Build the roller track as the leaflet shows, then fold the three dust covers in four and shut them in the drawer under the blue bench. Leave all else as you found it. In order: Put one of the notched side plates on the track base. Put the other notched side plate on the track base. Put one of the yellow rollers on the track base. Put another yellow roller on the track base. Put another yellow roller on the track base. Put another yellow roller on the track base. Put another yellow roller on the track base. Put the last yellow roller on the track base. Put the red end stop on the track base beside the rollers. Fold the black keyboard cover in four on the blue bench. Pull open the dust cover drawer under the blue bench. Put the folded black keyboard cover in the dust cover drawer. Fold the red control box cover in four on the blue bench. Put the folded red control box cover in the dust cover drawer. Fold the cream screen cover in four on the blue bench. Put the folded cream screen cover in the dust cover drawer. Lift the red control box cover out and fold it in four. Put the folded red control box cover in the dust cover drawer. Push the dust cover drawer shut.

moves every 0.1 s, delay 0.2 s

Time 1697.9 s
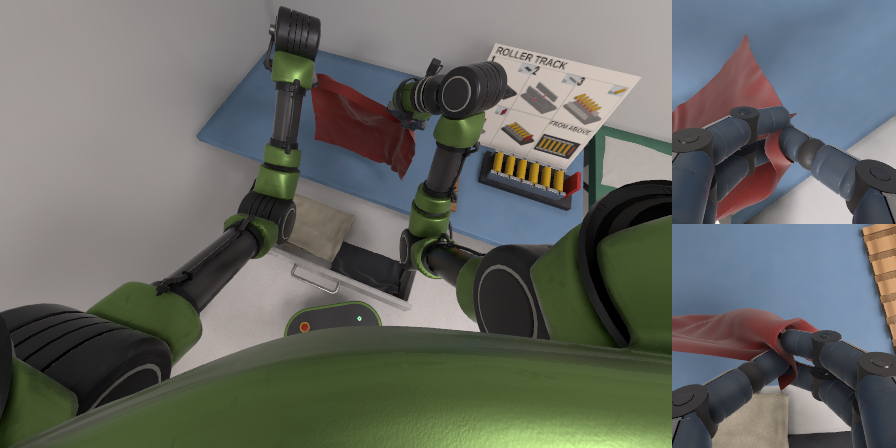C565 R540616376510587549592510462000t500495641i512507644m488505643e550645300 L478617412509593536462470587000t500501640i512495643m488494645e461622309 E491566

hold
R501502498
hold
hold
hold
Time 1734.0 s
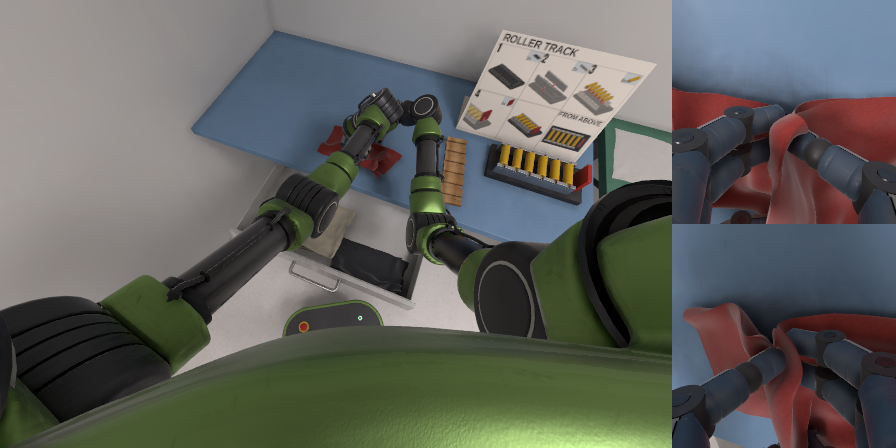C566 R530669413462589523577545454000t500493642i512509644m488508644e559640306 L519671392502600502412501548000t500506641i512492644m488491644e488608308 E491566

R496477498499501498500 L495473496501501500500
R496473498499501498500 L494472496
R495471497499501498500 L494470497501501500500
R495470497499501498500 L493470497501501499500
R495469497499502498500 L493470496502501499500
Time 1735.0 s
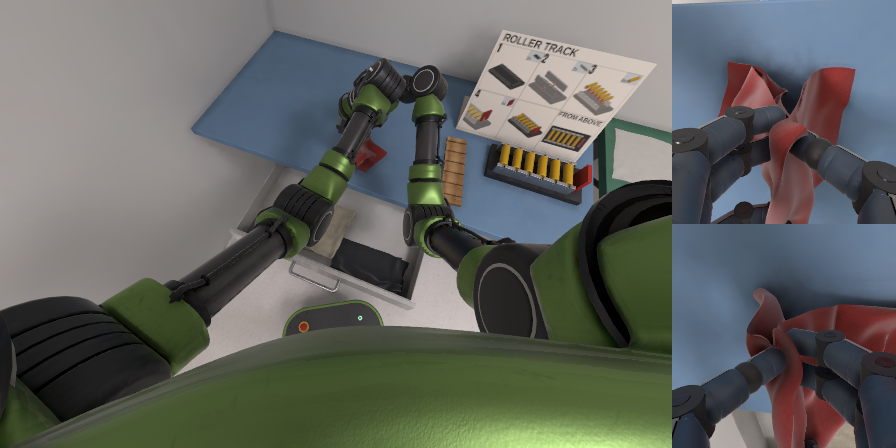C566 R528650411467592521578539451000t500493642i512509644m488508644e557637310 L516650390503600505413500550000t500506641i512492644m488491644e486613306 E491566

R492471495500502498500 L491471494501501500500
R491471494500502498500 L490471494501501500500
R490470494500502498500 L489471493501502499500
R490471494 L489471494
R490471494500502498500 L489471493501501499500
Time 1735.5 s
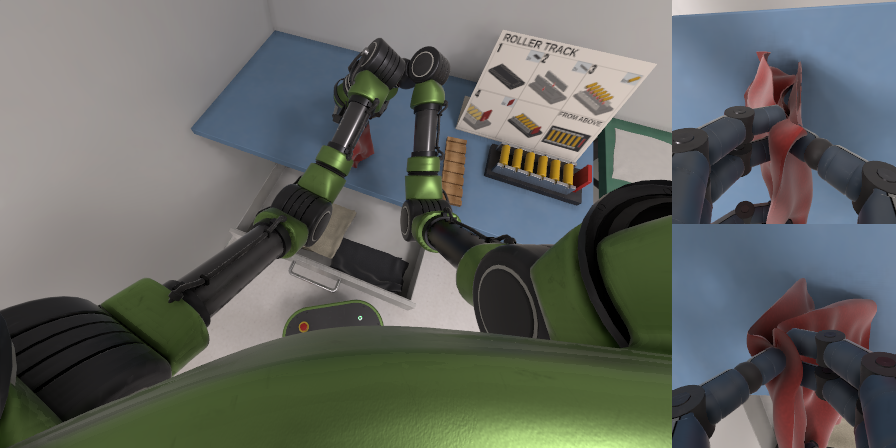C566 R525639410470593521578536449000t500493642i512509644m488508644e556635313 L513639389504600506414500551000t500506641i512492644m488491644e485614306 E491566

R490472494 L489471494502501499500
R490471494501502498500 L489471493
R491472494 L489473494
R494479495 L492480495501501500500
R496488497500501499500 L495488496
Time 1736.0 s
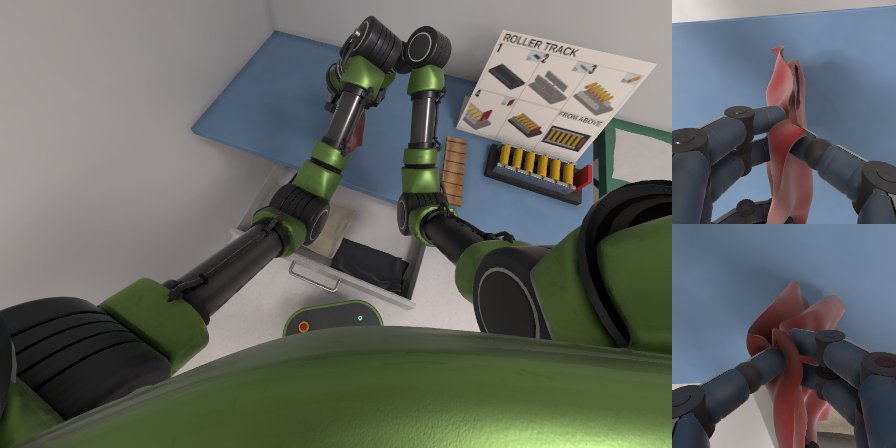C566 R522628408473594522578535447000t500493642i512509645m488508644e553632316 L509628387506600508415501553000t500506641i512492644m488491644e484614306 E491566

L497494497500501500500
hold
hold
hold
hold
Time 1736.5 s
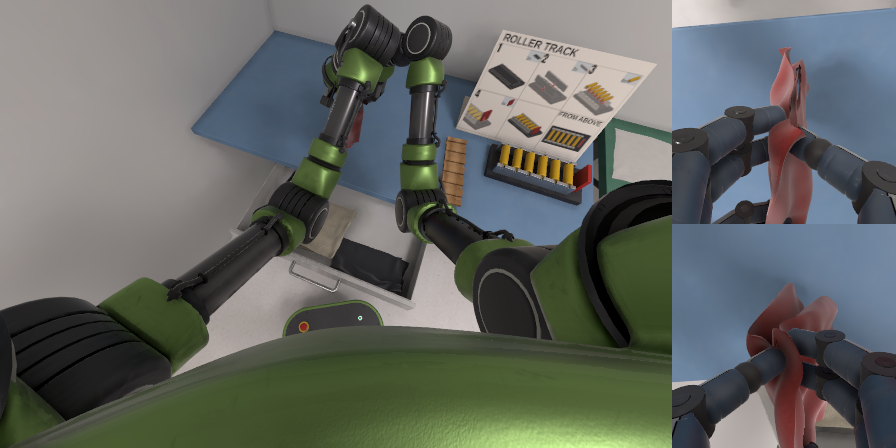C566 R520624407474594522577534446000t500493642i512509645m488508644e552631318 L507624386506599508416500554000t500506641i512492644m488491644e484613307 E491566

hold
hold
hold
hold
hold
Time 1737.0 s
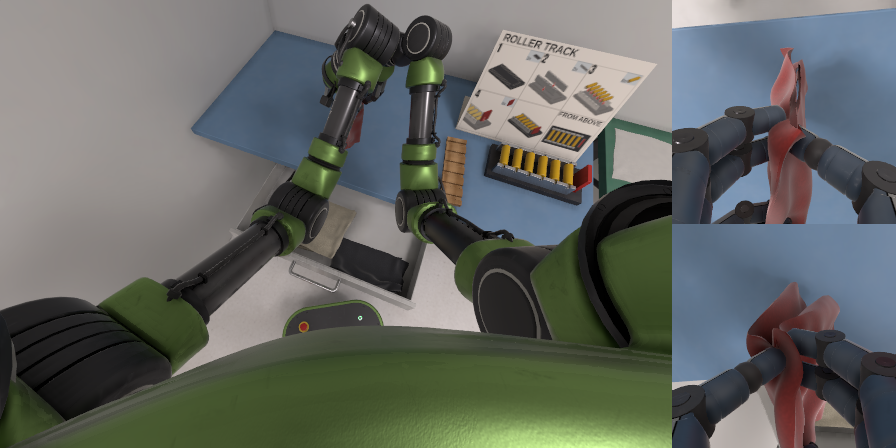C566 R520624407474594522577534446000t500493642i512509645m488508644e552631318 L507624386506600508416501554000t500506641i512492644m488491644e484613307 E491566

hold
hold
hold
hold
hold
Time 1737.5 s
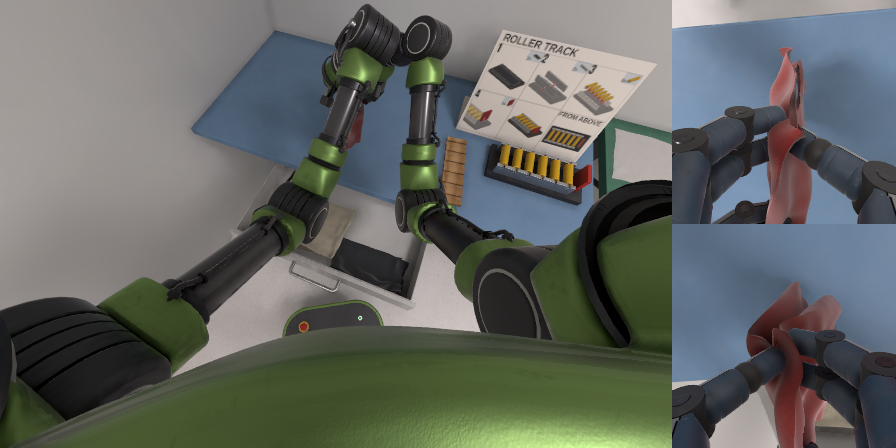C566 R520624407474594522577534446000t500493642i512509645m488508644e552631318 L507624386506600508416501554000t500506641i512492644m488491644e484613307 E491566

hold
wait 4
R490500494501500500500 L490500493501501500500
R481501489502501501500 L481500488502501500500
R473501484 L473501484503502501500
R470501482502501501500 L469501482504502501500
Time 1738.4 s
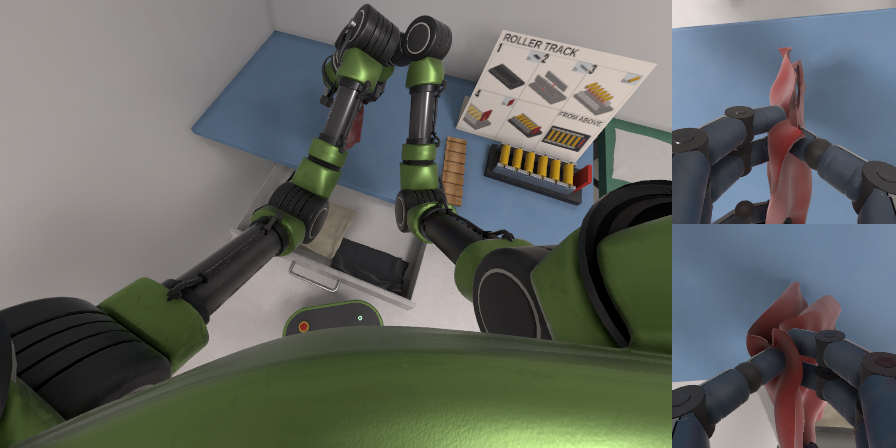C566 R520624407474594522577534446000t500493642i512509645m488508644e552631317 L507624386506599508416500554000t500506641i512492644m488491644e484614307 E491566

R469501481502501501500 L468501481504502501500
R469501482503502501500 L468501482503502501500
R469502482 L468500482503502501500
R468502482502502501500 L468500482503502501500
R469502482502502501500 L468501481503502501500
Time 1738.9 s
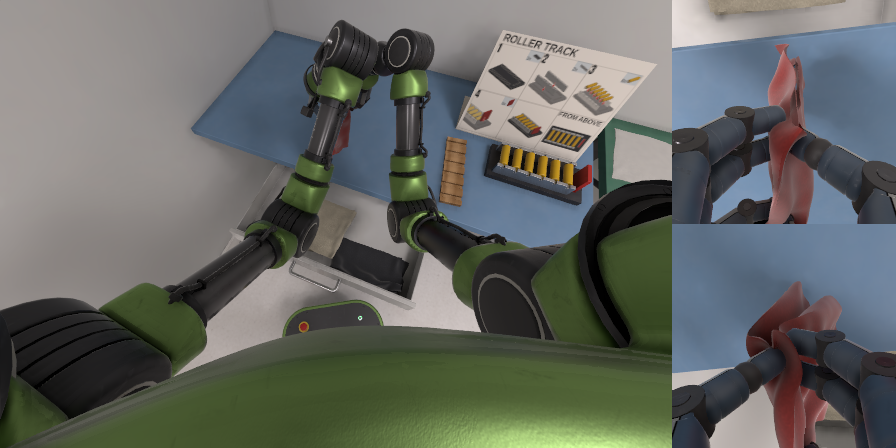C566 R509624401473593525576536446000t500493642i512509645m488508644e548635312 L496625380505599513417497556000t500506641i512492644m488492644e478623302 E491566

R469502481502502501500 L468501481503502501500
R469502481503501501500 L469501481503502501500
R470502481503501501500 L470501481503502501500
R471503481503501501500 L471501480503502501500
R472503480503500501500 L473502479503501501500
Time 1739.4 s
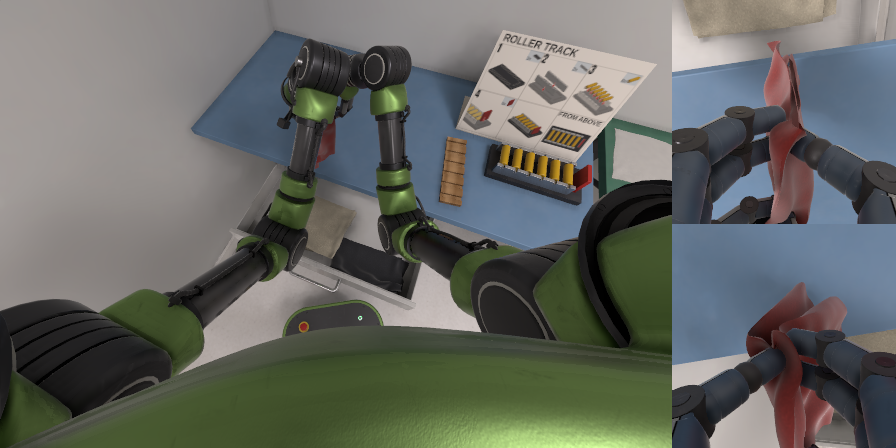C566 R498625394472592528574539445000t500493642i512509645m488508644e542638307 L484625374504599517419494558000t500506641i512492644m488492644e472631296 E491566

R474504479 L473502479503500500500
R475504479503500500500 L475503478503499500500
R475504479503500500500 L475502478503499500500
R475504479503500500500 L475502478
R475503479503500500500 L475502478502499500500
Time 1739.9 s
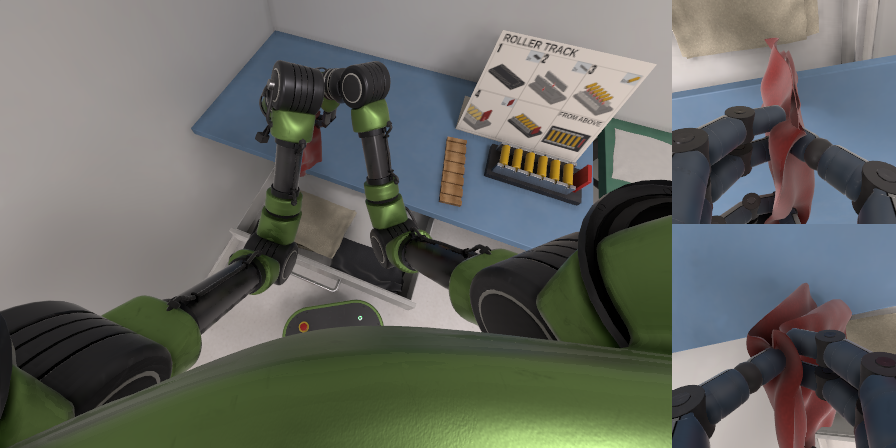C566 R487626387472591531574542447000t500493642i512509645m488508644e539641301 L474626367504598521420491559000t500506641i512493644m488492644e466637290 E491566

R475504480503500500500 L476503477502499500500
R475505480 L476503478503499500500
R476505480503500500500 L477504478
R478507481 L478506479502499499500
R481510482501499500500 L481508481t500480488
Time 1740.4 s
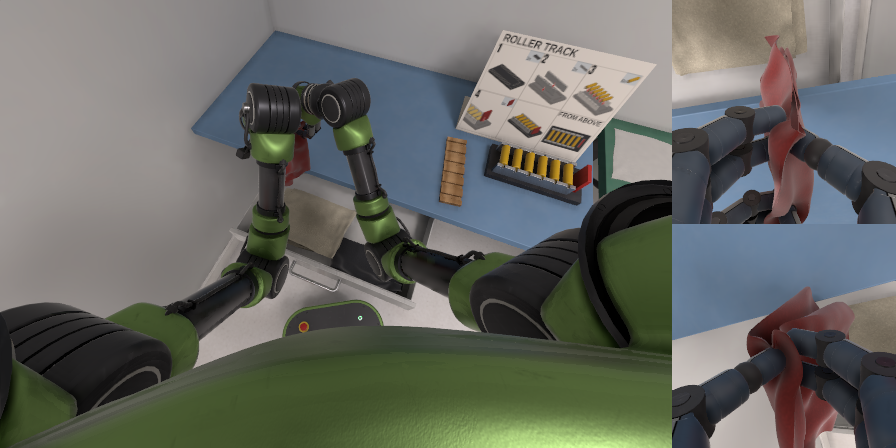C566 R477627379472589535574544448000t500493642i512509645m488508644e536643295 L464628359504597524419489557000t500506641i512493644m488492644e461642283 E491566

R485514485500498500500 L485512483499498499500
R489517487498498500500 L489516485
R491521489497498500500 L491519487497498500500
R493522490497498500500 L493521487497499499500
R493523490497497499500 L494521488496499499500
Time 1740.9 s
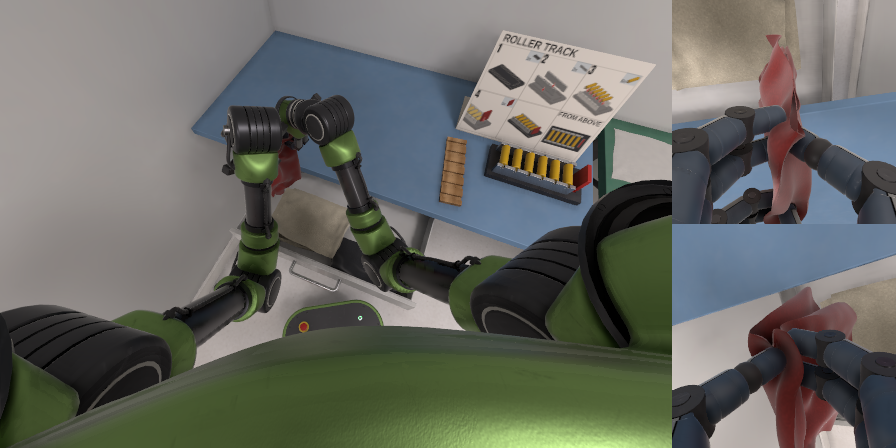C566 R470631373471589535574544450000t500493642i512509645m488508644e535645289 L457631352505597525418490556000t500506641i512493644m488492644e456646276 E491566

R493523490496497499500 L494521488497499499500
R493523490496497499500 L494521488497498500500
R494523490496498500500 L494521489497498500500
R495523491497498500500 L495521489496498499500
R496522492497498499500 L496521490
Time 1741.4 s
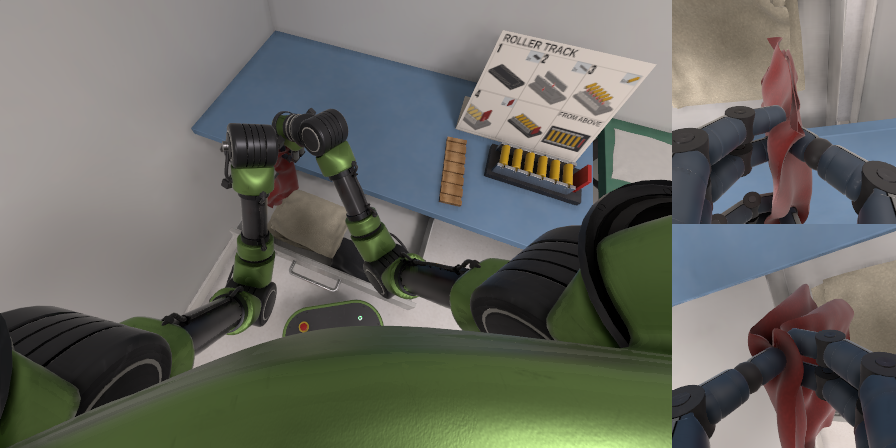C566 R467639369470591530576541450000t500493642i512509645m488508644e536647286 L455640348505598521417493555000t500506641i512493644m488492644e454649269 E491566

R498520493497498499500 L498519492497499499500
R499518495 L500518493497499499500
R501518496498498500500 L502516495
R503516497 L503515496497499500500
R503512498 L503511497
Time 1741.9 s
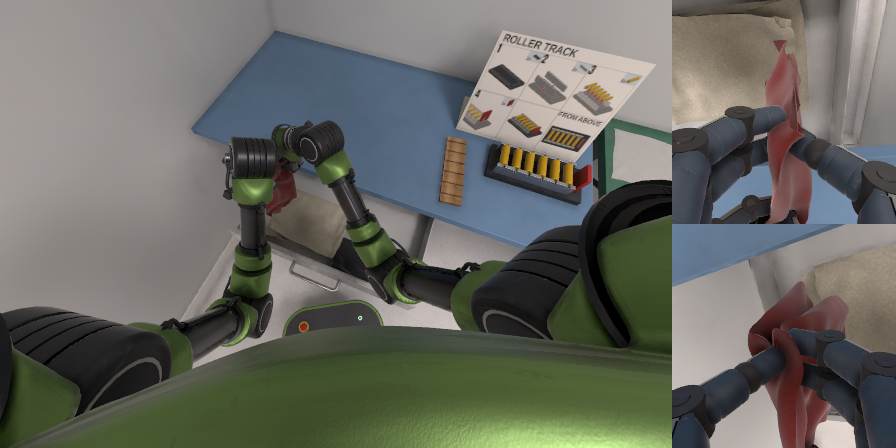C566 R465647366470592525578538450000t500493642i512509645m488508644e537648283 L453648344506598516416496553000t500506641i512493644m488492644e452651263 E491566

L502506498499500500500
hold
R501502500500500499500
hold
hold
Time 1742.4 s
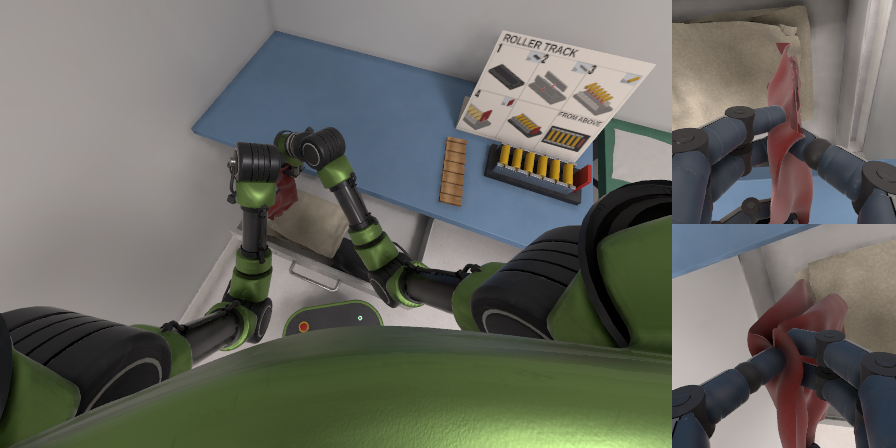C566 R465651365470592523578538451000t500493642i512509645m488508644e539649281 L454652344506599514415497553000t500506641i512493644m488492644e452652261 E491566

hold
hold
R502504499500500500500 L502504498499500500500
R503509499499499500500 L503509498498499499500
R504514498 L504513497
R504516498498499500500 L504514497498499499500
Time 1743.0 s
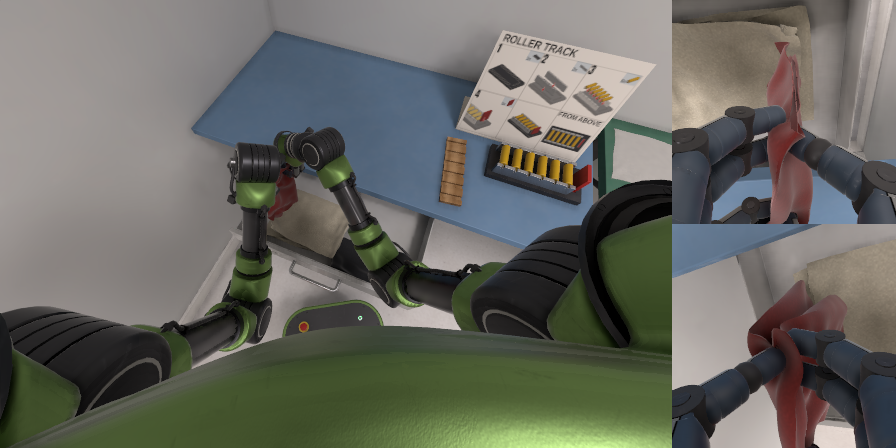C566 R466652365470593523579537451000t500493642i512509645m488508644e539649282 L454652343506599514415497553000t500506641i512493644m488492644e452652261 E491566

R505516497 L505514496498500499500
R506514497m500482491 L506514496498500500500
R509513496 L509513495
R511512495 L511512495
R514512494 L513511494500500501500
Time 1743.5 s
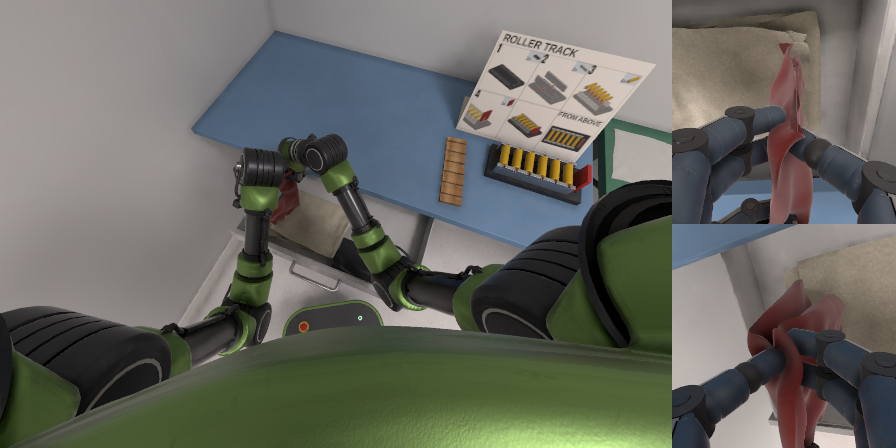C566 R467658364470593521579536451000t500493642i512509645m488508644e541650280 L455658342507599511415500552000t500506641i512493644m488492644e451652258 E491566

R515511493501499501500 L515510493
R516510493 L516510493501500501500
R516510493501500502500 L516509493501500501500
R516510493 L516509492501500502500
R516510493501500502500 L516509492
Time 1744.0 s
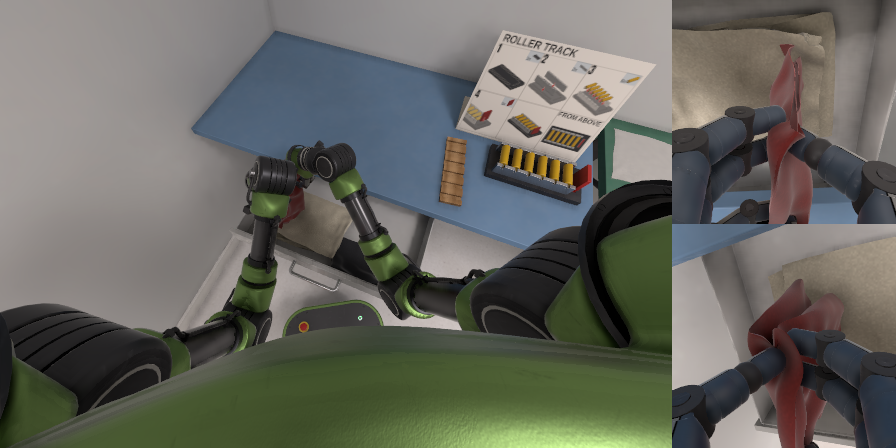C566 R472662362469593521579537452000t500493642i512509645m488508644e544652275 L460662341505599511415499552000t500506641i512493644m488492644e452653255 E491566

R516510493 L516510492501500502500
R516510493501500501500 L515510493
R515511494501500501500 L515510493501500501500
R515511494501500501500 L515511493501500501500
R515512494501500501500 L515512493501500501500
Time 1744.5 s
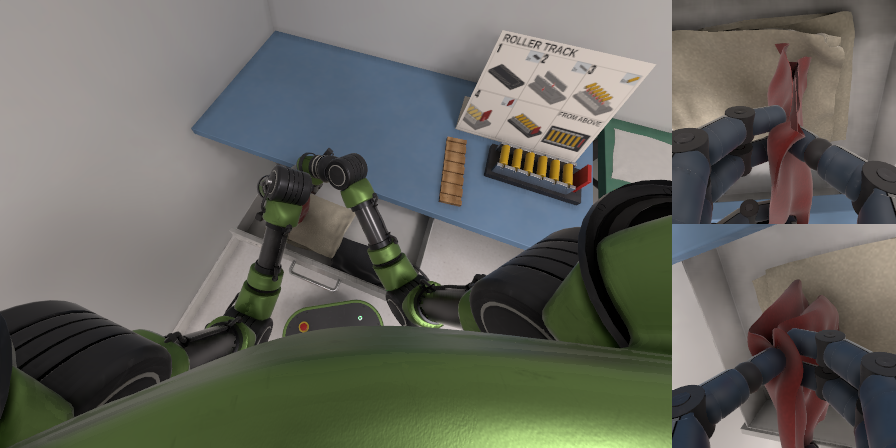C566 R478666360467592522578539452000t500493642i512509645m488508644e549653269 L466666338503599512415496552000t500506641i512493644m488492644e452653252 E491566

R515513493501500501500 L515512492501500501500
R514513493 L515513493501500501500
R514514493501501501500 L514513493501500501500
R514514494502500501500 L514514493502500501500
R514515494 L514514493502500501500
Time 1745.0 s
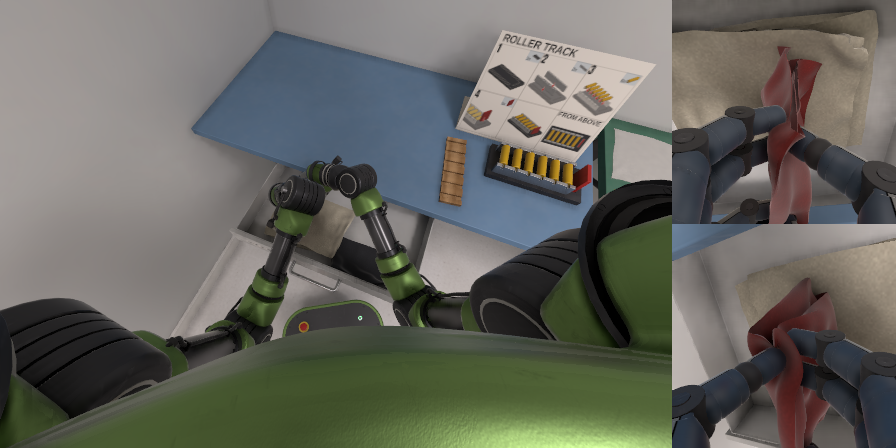C566 R484671357466591523578541452000t500493642i512509645m488508644e553654263 L472671336501599513415494552000t500506641i512493644m488492644e452654249 E491566

R514514494502500501500 L514514493
R514515494 L514514493501500501500
R514514494501501501500 L514514493501500501500
R514514494 L514514493501500501500
R514514494501500501500 L514514493501500501500
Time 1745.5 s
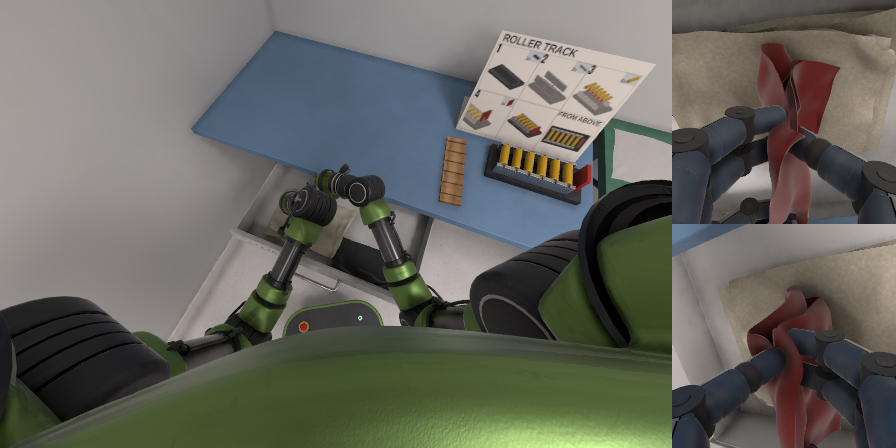C566 R482672352465590525577543453000t500493642i512509645m488508644e549649253 L470672330500599515415492552000t500506641i512493644m488492644e444649243 E491566

R514514494501500501500 L514514493501500501500
R514515494501500501500 L514514493502500501500
R514514494501500501500 L514514493502500501500
R514514493501500501500 L514514493
R513514494502500501500 L514515493501500501500
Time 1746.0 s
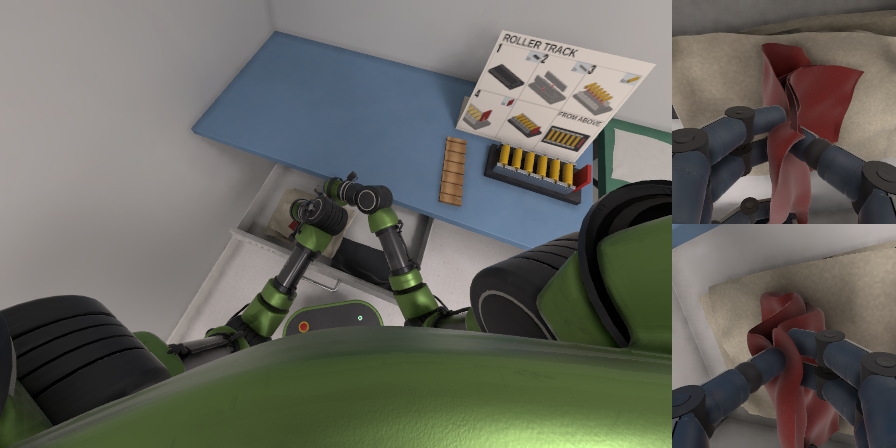C566 R488677350464590526576544453000t500493642i512509645m488508644e551649248 L476677328498599517415489552000t500506641i512493644m488492644e444649242 E491566

R513514494 L514514493501500501500
R513514494501501501500 L513514493501500502500
R510510495 L510510494
hold
L502502498
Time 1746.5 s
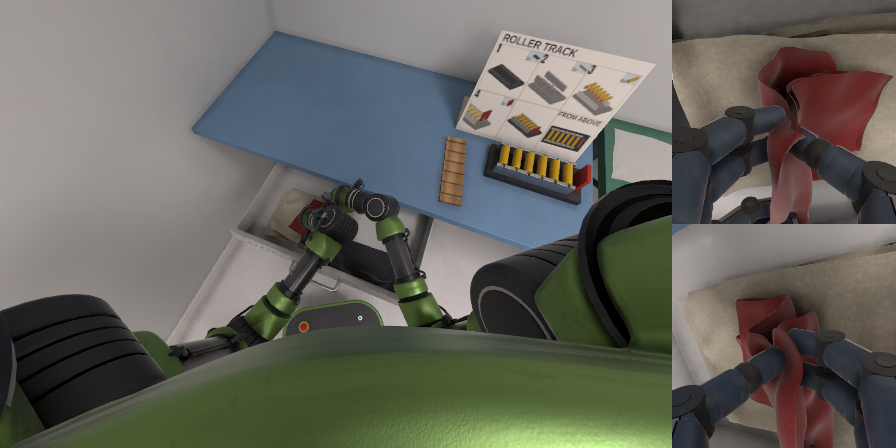C566 R493683347462589527575546453000t500493642i512509645m488508644e552649242 L481683326496598518415487552000t500506641i512493644m488492644e444649242 E491566

hold
hold
R504501499500499500500 L504501497500500499500
R508502497 L509502495
R511504496500498500500 L512504494499499498500
R513504495 L514504493499499498500
